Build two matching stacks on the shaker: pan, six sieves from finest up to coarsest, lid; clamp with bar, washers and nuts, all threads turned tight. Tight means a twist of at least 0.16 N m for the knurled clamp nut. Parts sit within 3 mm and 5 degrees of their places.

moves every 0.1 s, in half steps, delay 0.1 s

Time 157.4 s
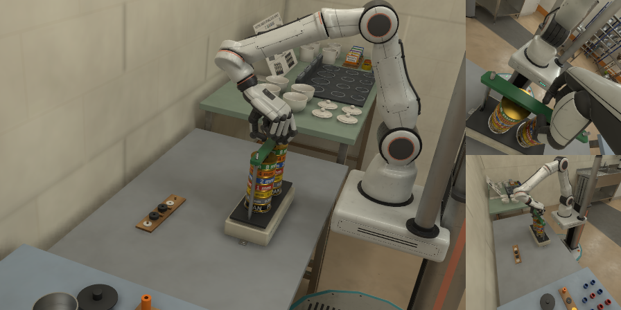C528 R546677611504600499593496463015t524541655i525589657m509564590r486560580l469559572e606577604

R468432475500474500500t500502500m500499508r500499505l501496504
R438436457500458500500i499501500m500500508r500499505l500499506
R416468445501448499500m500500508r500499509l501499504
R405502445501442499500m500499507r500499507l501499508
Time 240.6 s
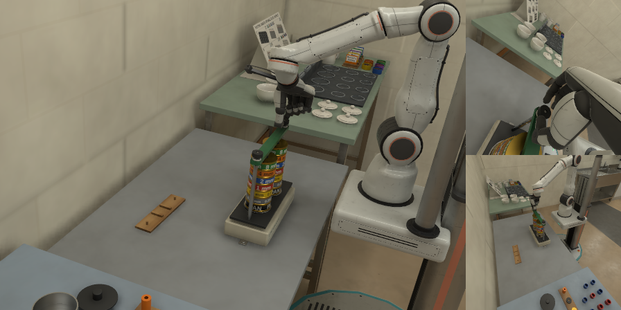C528 R557674645502600505544495590018t524538655i524593657m509561605r486557594l470555585e641571598

R509502472t500502500
R537500472
R550498482t499499500
R534498503t500499500
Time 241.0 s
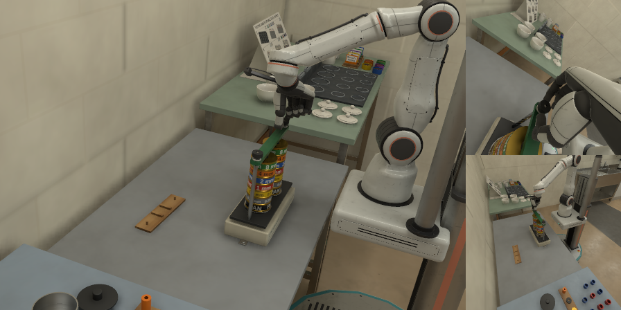C528 R559674641502600505544494590016t524541655i524595657m509561605r486557594l470555585e641571598

R505498526
R473500532
R454500525
R460502505t502504499
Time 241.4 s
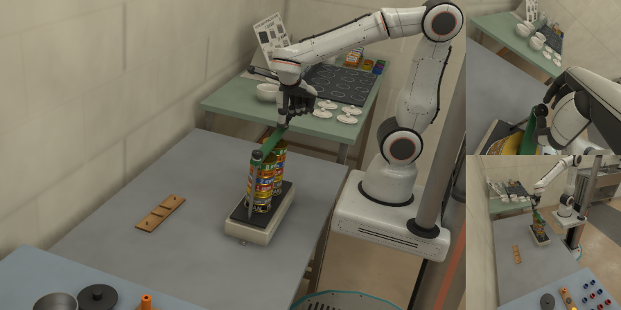C528 R559674644502600505544495590019t522537655i524593657m509561605r486557594l470555585e643571598

R483502483t502504499
R519500471t500501500
R543498472
R547500491
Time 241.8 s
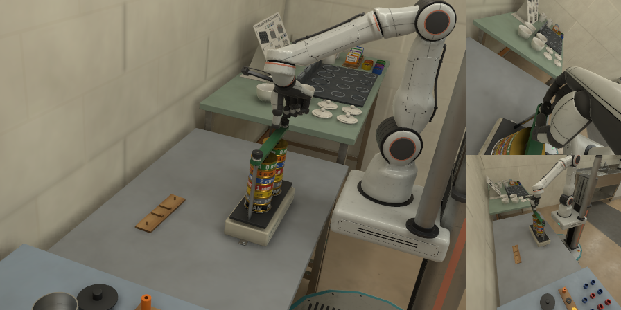C528 R557674641503600505544494590016t525541655i524596657m509561605r486557594l470555585e639571598

R530498510
R495498527
R466498531
R456500518
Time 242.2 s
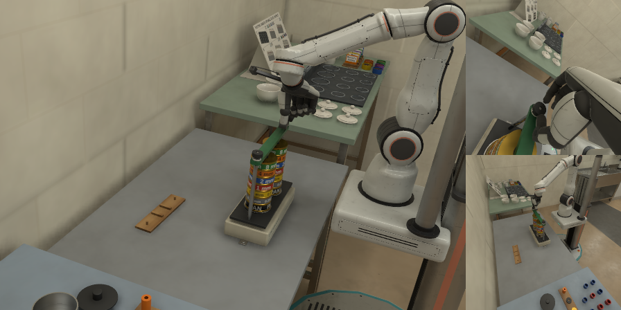C528 R561674644502600504544495590018t522538655i524593657m509561605r486557594l470555585e645571598

R462502501t503504499
R493502479t502504499
R526500466t501501500
R546498478
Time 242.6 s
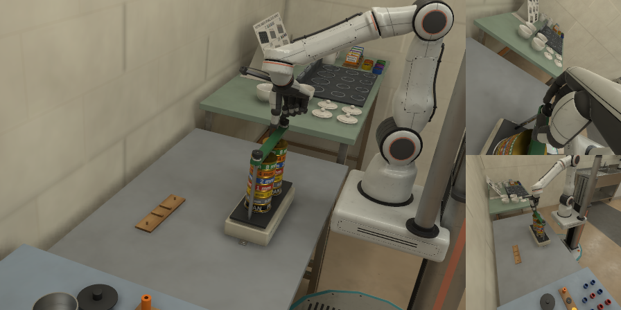C528 R556674642503600505544494590015t525541655i524594657m509561605r486557594l470555585e638571598

R550500491
R531500498i500496499
R513500502i500499500
R501500501
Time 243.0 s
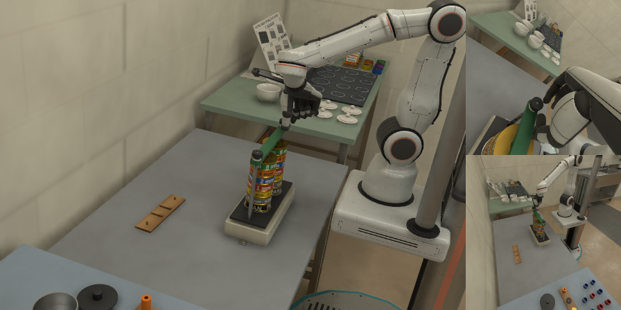C528 R563674640502600505544495590015t525541655i524593657m509561605r486557594l470555585e647571598

hold
R500498503
R498498510
R494498520
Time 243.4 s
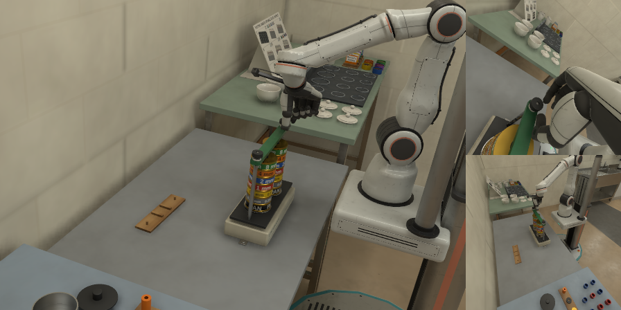C528 R563674641502600505544495590015t525541655i524593657m509561605r486557594l470555585e647571598

R485500522
R478500521
R479500507
R485500493t503505499
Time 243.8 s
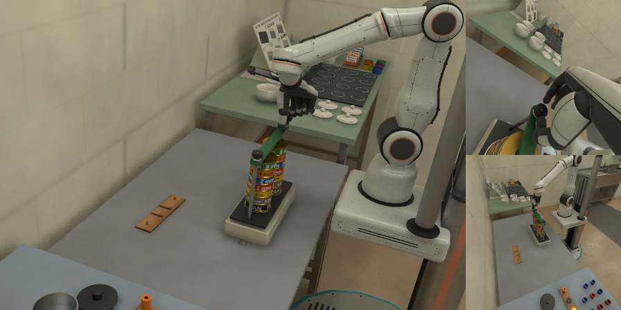C528 R560674644502600505544495590019t522536656i524593657m509561605r486557594l470555585e643571598

R492500491t503505498
Rt502504498
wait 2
Rt500498500i501495500
Rt499498501
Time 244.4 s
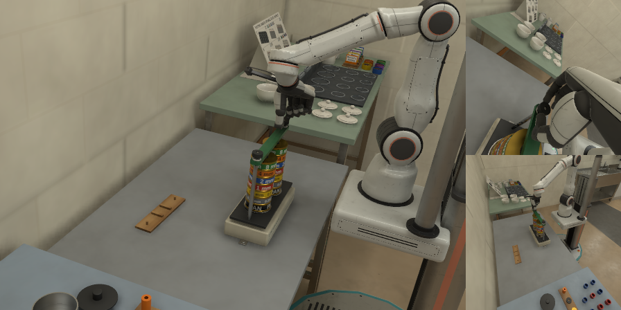C528 R558675643502600505544495590014t525541654i524593657m509561605r486557594l470555585e641571598

Rt499499500i500499499
Rt500506498i501495497m500500498r499500498l500501498
Rt501513495i502489494m500500495r499500496l501500496
Rt502516494i503485493r500500496l501501496
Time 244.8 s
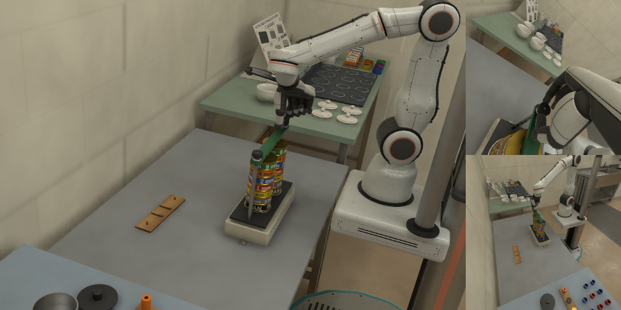C528 R558675643502600505544495590013t525541654i525590656m509562604r486557593l470556584e641571598

R501498499500510500500t501515495m500500495r500500496l501501496
R501498499500530500500t501515495i502485493m500500495r500500496l501501496
R500498500500542500500r500501496
R501498499500546500500m500500496r500501496l500501497
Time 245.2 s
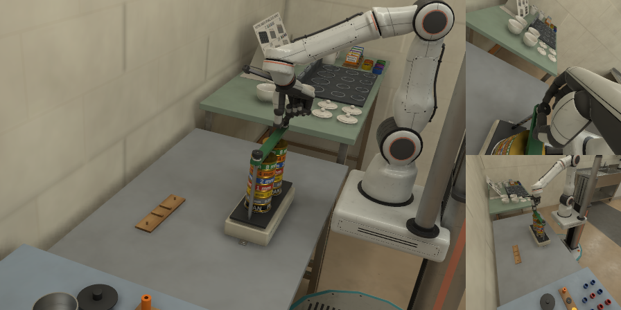C528 R558675643503600504556495583011t523543654i525589656m509562597r486557587l470557578e638571599

R503498497500546500500t504515494m500500496r500501496l500501497
R503498497500548500500
R500498497500548500500m500501496r500501496l500501497
R499498499500546500500t504513495i502488495m500501497
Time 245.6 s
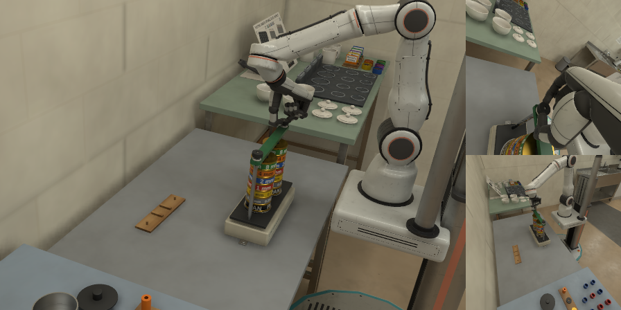C528 R558675642504600503581495558010t522544654i525588655m509562593r486558583l470558575e627572600

R499498499500546500500t505515494i503486494m500501497r499501497l500501498
R499498499500546500500m500502498r499502498l500501499
R499498499499540499500i502486494
R500498500499528499500r500502499
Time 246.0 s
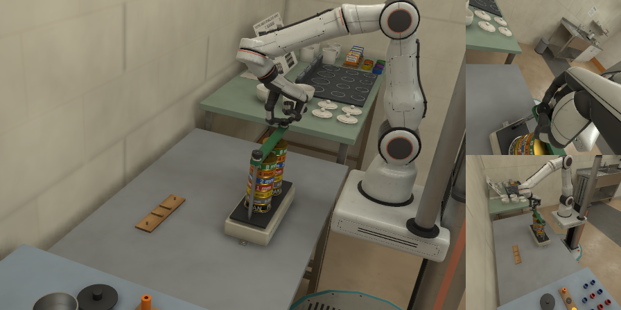C528 R558675642505600502596495528011t521544654i526589656m509564589r486560580l469559572e619573603

R501498499500518500500
R501498499500498500500
hold
hold
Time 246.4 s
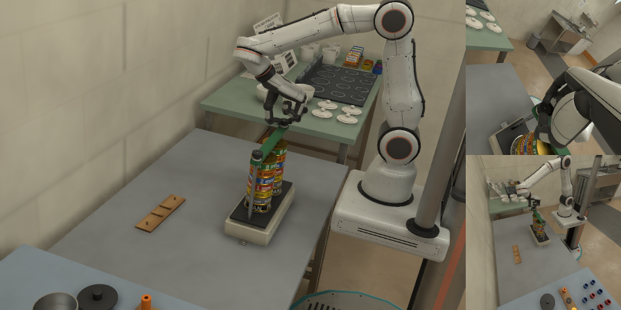C528 R558675642506600501597494523011t522544654i525589656m509564589r486561579l469560572e616574605

R501498501
Rt506514495
hold
R500498500500510500500
R500498497500520500500
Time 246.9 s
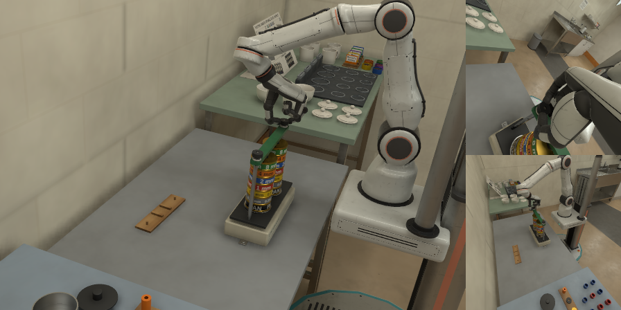C528 R558675642506600501598494520011t522544654i525589656m509564589r486561579l469560572e616574605

R500498497500524500500
R500498497500524500500
R499498499500520500500
R499498499500514500500t508514494i502486494
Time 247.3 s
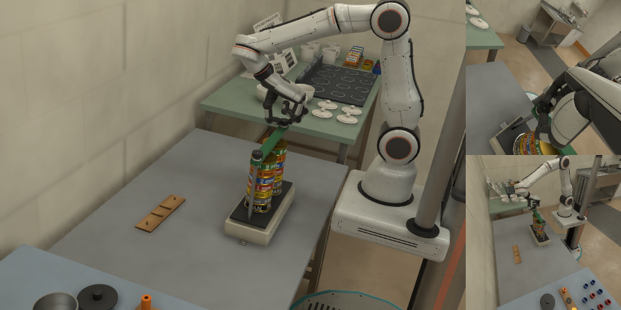C528 R558675642506600500600494507011t521544654i525589656m509564589r486561579l469560572e614575606

R501500499500498500500
hold
R501498499
hold
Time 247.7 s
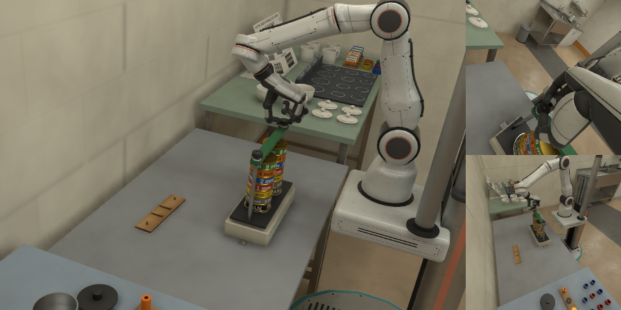C528 R558675642506600500600494508011t521544654i525589656m509564589r486561579l469560572e614575606

hold
Rt506510496i501490496
R500496500t502503499i500497499
Rt500499500i500501500
R501494499t500499500i500501500
R501490499t500498500i500501500
R501484499t500498499i500501499
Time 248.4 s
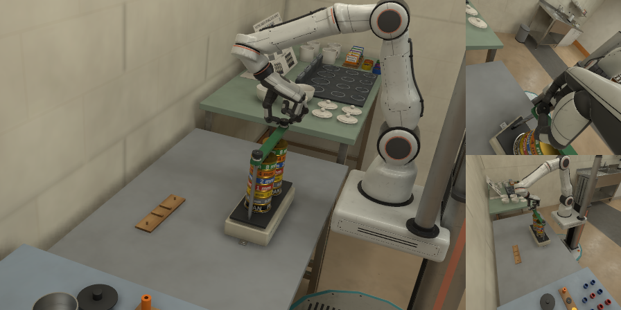C528 R558674642506600500600494507014t521542654i525591657m509564589r486561579l469560572e614574606

R501464499t500494500i499506499m500499503r500499502l500499502
R501442499t501491501i498510499m500498509r500498506l501497504
R497420497t502493501i499508500m500497510r500498505l501497508
R496414496m500498510r500498509l500499505
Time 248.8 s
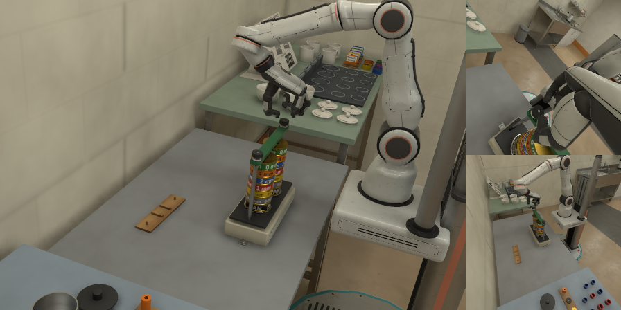C528 R558664642505600500600495507024t521535654i524599656m509563595r486559583l469557575e617574605

R504434516m500500508r500500506l500499503
R515460538r500500505l501500502
R518488544r500500503l501500502
R515502536m499500501r500500503l501500502
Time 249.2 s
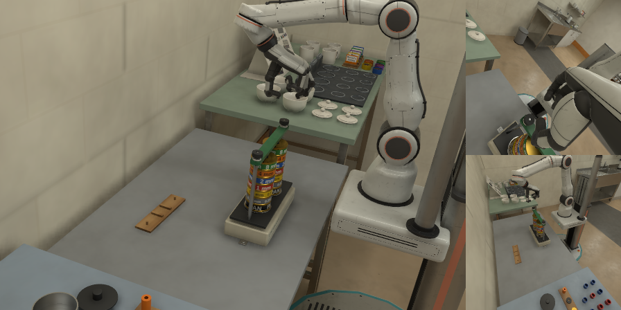C528 R559652645505600500600495507027t523533654i524601656m509562604r486558590l469556580e619573605

R508506517i499500500r500499502l500500502
Rm500500501r500499502l500500502
Rl500500502
hold
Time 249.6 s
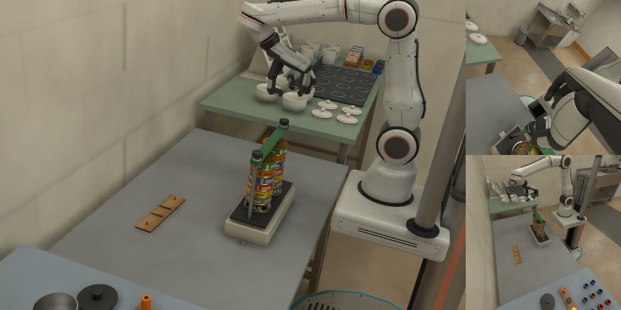C528 R560653650506600500600494506027t523533654i523601656m508562605r486557593l469556583e619573606

Rl501499501
hold
hold
hold
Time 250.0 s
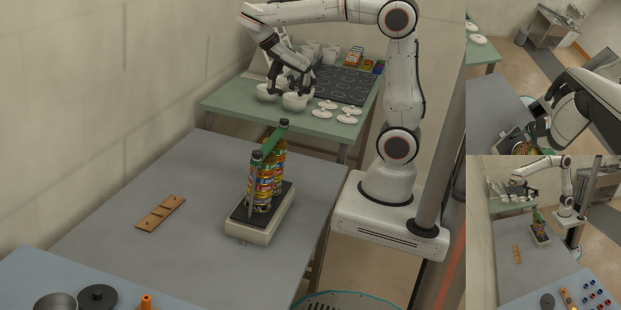C528 R560653650506600500600494506027t523533654i523601656m509562605r486557594l470555584e619573606

hold
hold
hold
hold
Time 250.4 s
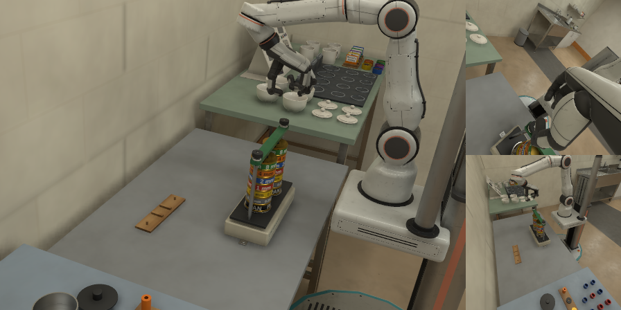C528 R560653650506600500600494506027t523533654i523601656m509562605r486557594l470555584e619573606

done
